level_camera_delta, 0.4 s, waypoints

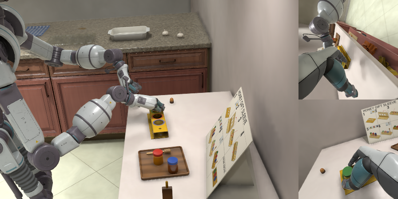R -28 898 1665, 33 71 63, 89 -1 -46, 36, tips 21 19 153, 21 96 155, 9 55 92. L -119 875 1809, 67 74 5, 2 -8 100, 74, tips 21 6 153, 22 -122 154, 9 -54 93. Camera 1815, -3 45 89, 100 7 0

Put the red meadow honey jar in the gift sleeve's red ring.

R493460458500509501504t500497500i500503500m500500499 L500500500500500500499t500499500m500500500
